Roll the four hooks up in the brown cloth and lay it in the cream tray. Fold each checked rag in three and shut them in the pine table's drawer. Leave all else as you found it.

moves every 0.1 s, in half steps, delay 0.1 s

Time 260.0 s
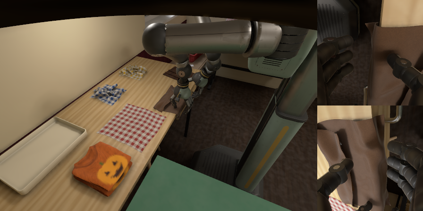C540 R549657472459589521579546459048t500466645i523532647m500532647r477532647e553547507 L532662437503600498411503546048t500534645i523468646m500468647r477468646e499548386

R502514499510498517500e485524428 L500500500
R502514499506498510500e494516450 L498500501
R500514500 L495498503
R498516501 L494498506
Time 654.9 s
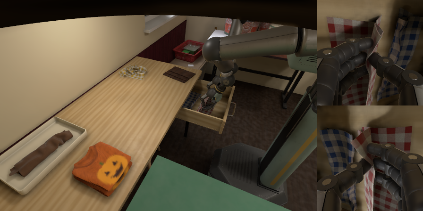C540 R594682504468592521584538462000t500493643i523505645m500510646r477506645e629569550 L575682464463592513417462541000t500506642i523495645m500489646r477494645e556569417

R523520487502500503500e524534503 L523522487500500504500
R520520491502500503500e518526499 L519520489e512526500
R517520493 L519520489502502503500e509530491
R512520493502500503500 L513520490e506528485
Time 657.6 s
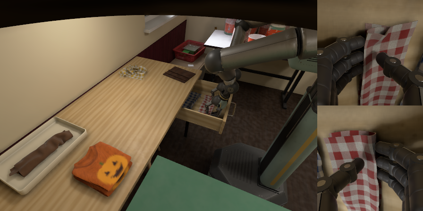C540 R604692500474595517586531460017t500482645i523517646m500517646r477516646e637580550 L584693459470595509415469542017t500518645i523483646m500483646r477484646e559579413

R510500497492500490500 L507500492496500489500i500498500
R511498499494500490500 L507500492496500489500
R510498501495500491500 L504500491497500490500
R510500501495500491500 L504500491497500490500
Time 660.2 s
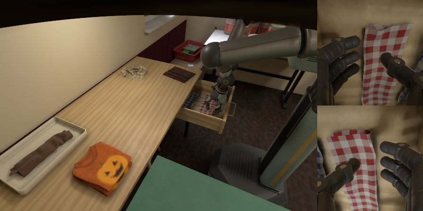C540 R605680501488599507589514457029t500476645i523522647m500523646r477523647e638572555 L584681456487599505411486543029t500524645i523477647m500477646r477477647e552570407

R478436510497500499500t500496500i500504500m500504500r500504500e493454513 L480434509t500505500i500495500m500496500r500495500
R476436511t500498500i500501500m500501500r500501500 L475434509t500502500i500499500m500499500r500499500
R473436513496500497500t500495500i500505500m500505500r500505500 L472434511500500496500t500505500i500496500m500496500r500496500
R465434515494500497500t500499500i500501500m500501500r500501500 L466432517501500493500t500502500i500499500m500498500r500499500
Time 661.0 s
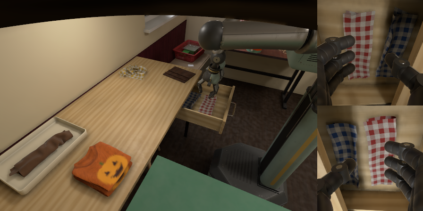C540 R591652507491600500590508457041t500470645i523529647m500528647r477529647e638554560 L570652464494600506410492543043t500531645i523471647m500470647r477470647e546550401

R447472516494500497500i500504500r500504500 L453474522499500494500m500497500
R442482514495500496500e471484484 L452482520499500494500e501482506
R438488512495500496500e462486477 L450488521499502494500
R434490509494500497500 L447490520499502494500
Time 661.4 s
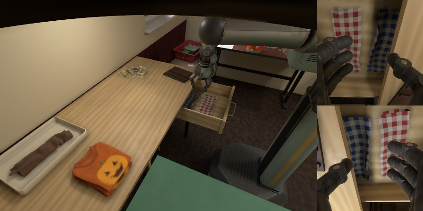C540 R577647512495600494590502456049t500466645i523532647m500533647r477532647e633548558 L557647469500600505410498543049t500534645i523467647m500468647r477467647e545544401

R432492506494500497500 L449492519500500496500
R429492503495500496500 L447492520502500495500
R430492502495500496500 L449492519501500493500
R434492500495500498500 L452492517499500494500
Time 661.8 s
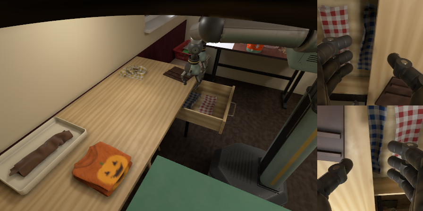C540 R563645513498600490590498457050t500466645i523532647m500533647r477533647e626548553 L547646474505600505410502544049t500534645i523467647m500468647r477467647e546544402

R438494500495498498500 L457494517500500496500
R441494501495498498500 L460494518500502496500
R450494500496500497500 L464496513499502494500
R460494502496500497500 L470496512500500496500
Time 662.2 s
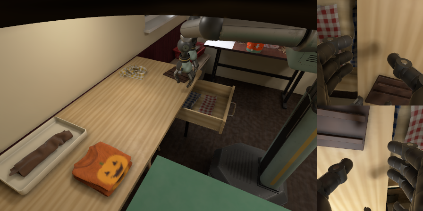C540 R549644513500599486590493458050t500466645i523532647m500533647r477533647e617548544 L537645478510599504411507544049t500534645i523467647m500468647r477467647e547543408

R479496500497500499500 L485496506501500497500
hold
hold
hold
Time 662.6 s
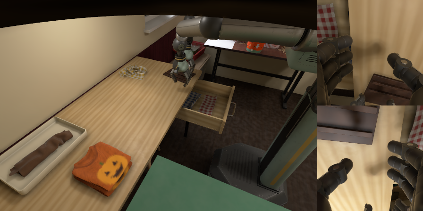C540 R545644513501599484590492458050t500466645i523532647m500533647r477533647e612548538 L534644479512599504411509544049t500534645i523467647m500468647r477467647e549544411

hold
hold
R502498499 B502500500
B507499500
B515498500
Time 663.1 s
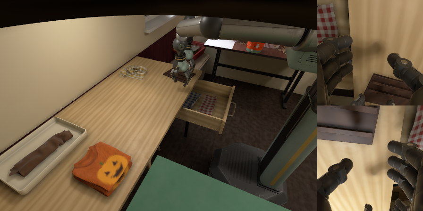C540 R545644513501599484590492458050t500466645i523532647m500533647r477533647e612548538 L534644479512599504411508544049t500534645i523467647m500468647r477467647e548544411

B523497501
B531496501
B538496501
B542495501
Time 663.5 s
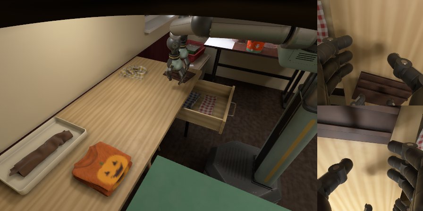C540 R535644519501599484590492458050t500466645i523532647m500533647r477533647e604548543 L524644485512599504411508544049t500534645i523467647m500468647r477467647e541544417

B544495501
R505496497500500500500 B548494501
B548494501
B548494501
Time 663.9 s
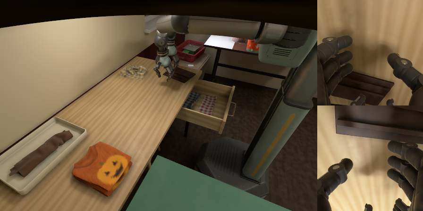C540 R518644530501599484590492458050t500466645i523532647m500533647r477533647e587548554 L507644495512599504411509544049t500534645i523467647m500468647r477467647e524544427

B547495501
R502498499 B542495501
B538495501
B532496501
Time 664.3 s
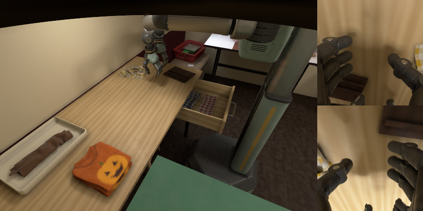C540 R500644540502599484591491458050t500466645i523532647m500533647r477533647e569548564 L490645506512599504410509544049t500534645i523467647m500468647r477467647e507544437

B526497501
B519498501
B511499500
hold
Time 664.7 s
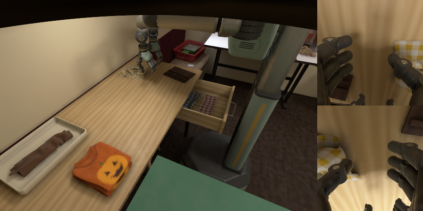C540 R491644546502599484591492459050t500466645i523532647m500533647r477533647e559548571 L481644511512599504410509543049t500534645i523467647m500468647r477467647e496543443

hold
hold
hold
hold
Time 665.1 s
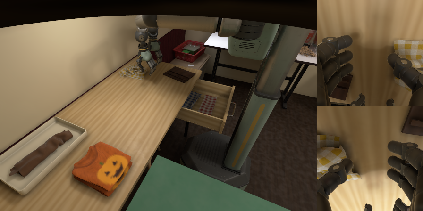C540 R492644545501599484591492459050t500466645i523532647m500533647r477533647e558548571 L481644511511599505410508544049t500534645i523467647m500468647r477467647e496544444

hold
hold
hold
R497506504499500498500 L500506504499500498500
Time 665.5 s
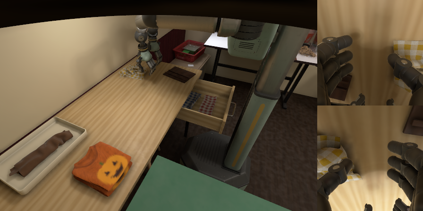C540 R491644545502599484591492459050t500466645i523532647m500533647r477533647e558548571 L481644511512599504410509543049t500534645i523467647m500468647r477467647e496544444

R491518509498500496500 L498518513498500496500
R486526512498500496500 L494528519498502496500
R484528513498500496500 L493530520498502496500
R487526509500500496500 L496528518498500496500
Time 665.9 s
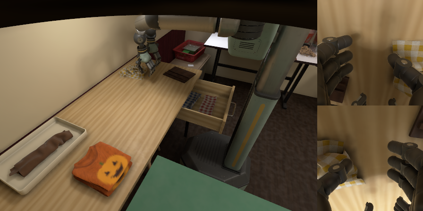C540 R488650548505598482590488459050t500466645i523532647m500533647r477533647e554552564 L480650515515599503411512544049t500534645i523467647m500468647r477467647e500548452

R490524507500500496500 L498526513499500498500
R495518503 L499522507499500498500
R496516500 L499522503
R499516498 L501518502
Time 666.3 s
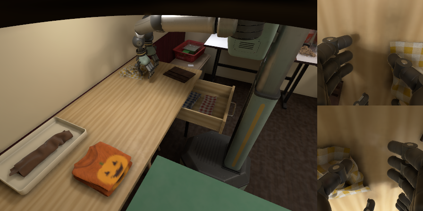C540 R486654549507598481590486459050t500466645i523532647m500533647r477533647e551555556 L479655517517599502411514544049t500534645i523467647m500468647r477467647e504552458

R501516497 L502518499
R501512497500500500500 L501516497
R500508496 L502512499
R503504496
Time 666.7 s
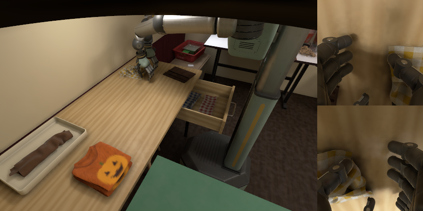C540 R485658549507598481590485459050t500466645i523532647m500533647r477533647e549558551 L478659518517599502411514544049t500534645i523467647m500468647r477467647e506555461

hold
L503498496
hold
hold
hold
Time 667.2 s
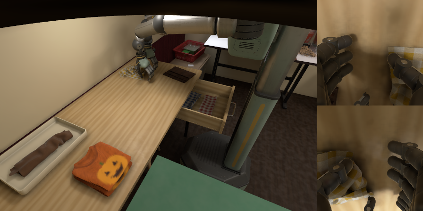C540 R485659549507598481590486459050t500466645i523533647m500533647r477533647e548559548 L478660518517599502411514544049t500534645i523467647m500468647r477467647e507556462

R510496497
R512496498 L506496494
hold
hold
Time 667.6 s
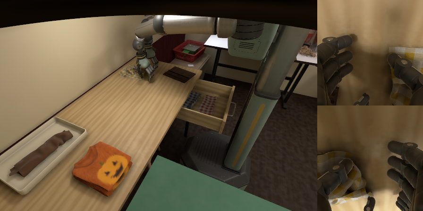C540 R485658549507598481590486459050t500466645i523532647m500533647r477533647e549559550 L478660518517599502411514544049t500534645i523467647m500468647r477467647e506556461

R507496496
hold
hold
R505502497 L504504498
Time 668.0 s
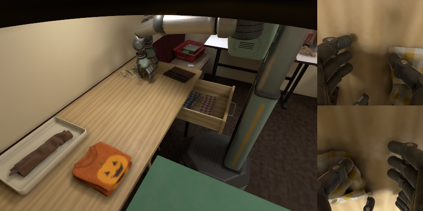C540 R485658549507598481590486459050t500466645i523532647m500533647r477533647e549558551 L478660518517599502411514544049t500534645i523467647m500468647r477467647e506555461

R505508497 L503510496
R504510495 L501510497
R504508495 L501508497
L504504498500500500500
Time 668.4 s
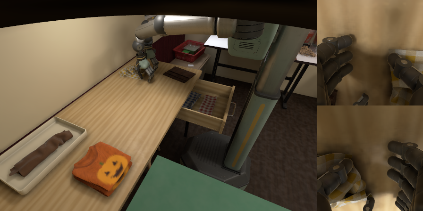C540 R485660549507598481590485459050t500466645i523532647m500533647r477533647e548560549 L478662518517599502411514544049t500534645i523467647m500468647r477467647e507557462

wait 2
Lt500502501
hold
R506500499 Lt500503501
hold
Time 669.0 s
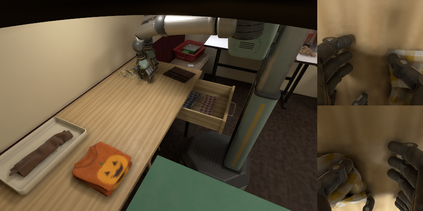C540 R485661549507598481590486459049t500466645i523532647m500533647r477533647e548561548 L478662518516599502411514544048t500533645i523467647m500468647r477467647e508557463

hold
R510500497t500499500 L503504485t500504501
R511500494 L502504474497500499500
R512500493502500499500t500499500 L499502464
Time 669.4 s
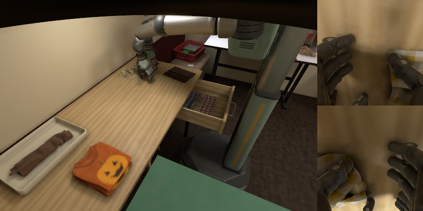C540 R485661549507598481590486459050t500466645i523532647m500533647r477533647e548560548 L478662517516599502411513544049t500534645i523467647m500468647r477467647e507557462

R514502492 L498502458
R516502491 L496504454
R516502491501500497500 L496504454497500499500
R517502493 L498502454
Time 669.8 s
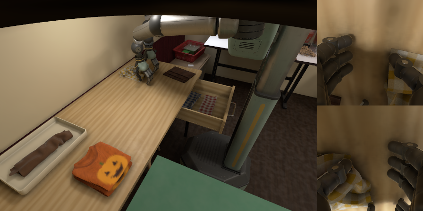C540 R486661548507598483590487459051t500464645i523533647m500533647r477533647e550559552 L476662510516599502411513544050t500536645i523467647m500468647r477467647e502556454

R518502490 L497502452
R518502488501500497500t500501500 L496504454497500499500
R518502483 L496504454
R516502480 L495502453495498498500t500500499
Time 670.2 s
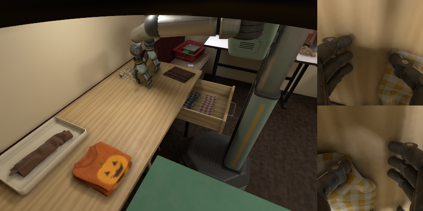C540 R489661546507598484590487459051t500464645i523532647m500533647r477533647e551559556 L475662500515599501411513544051t500536645i523467647m500468647r477467647e497554443

R515502478500500496500t500501500 L495502448t500499500
R516502475t500502500 L496504450
R516502471501500497500 L494502451497500499500
R515502474t500501501 L497502452
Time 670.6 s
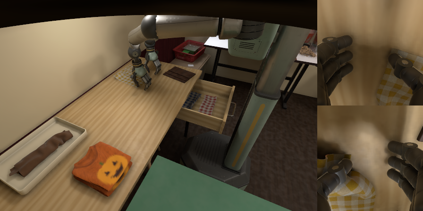C540 R490661542508598484590486458050t500465645i523532647m500533647r477533647e552559557 L474662491515599499411514544050t500535645i523467647m500468647r477467647e495553437

R513502475501498497500t500501501 L497502456496500500500
R511502478 L497502461
R510502481501500497500 L498502467
R509502488 L500502479
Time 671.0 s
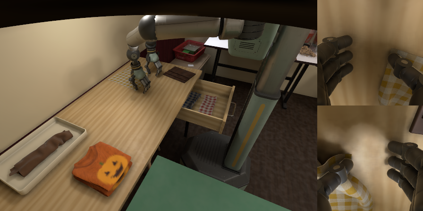C540 R492660537509599486590486458049t500466645i523532647m500533647r477533647e552558558 L472662482515599498411514544049t500535645i523467647m500468647r477467647e493552428

hold
Rt500499500
hold
R505504497 L504502495
R510504490501500497500 L504502486497500499500
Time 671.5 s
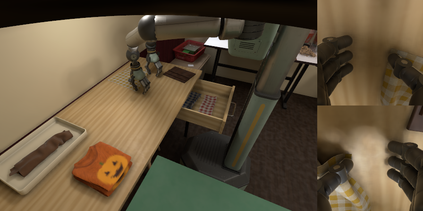C540 R492660536509599486590486458049t500466645i523532647m500533647r477533647e552559558 L472662482515599497411514544049t500535645i523467647m500468647r477467647e493552428

R517502477 L507502476
R521502468503500496500t500499501 L509502466497500499500
R526502463 L509502461
R526502461e495496496 L510502460497498499500
